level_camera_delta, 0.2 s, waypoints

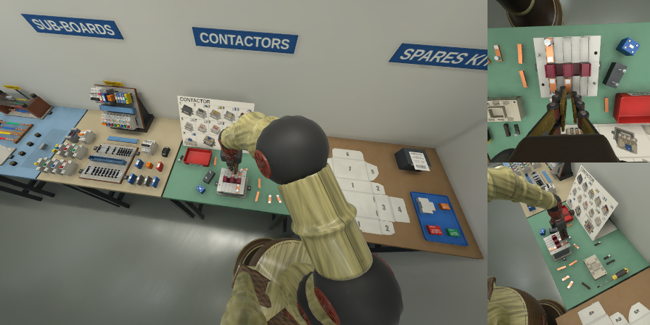R -51 821 404, 1 100 4, -99 0 13, 9. Camera 933, 0 88 47, 100 0 0

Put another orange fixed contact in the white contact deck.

R499505500500500500498
